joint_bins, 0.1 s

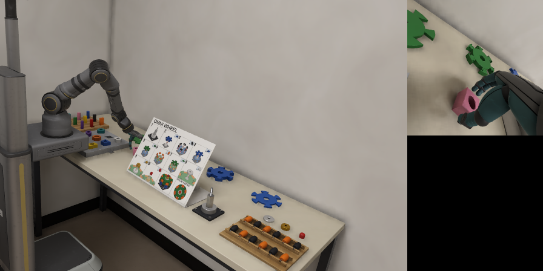R joints 58 44 42 127 52 -37 -55, 447 -139 839, 0 0 -100, 81 -59 0, 49, tips 13 8 105, 17 71 105, 3 70 105. Torso joints 589. Base. Camera -736 -1536 1597, 74 59 -33, 65 -75 13

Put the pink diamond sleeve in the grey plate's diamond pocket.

128 128 128 128 128 128 128 137 128 128 128 128 127 128 128 128 128 128 128 128 128
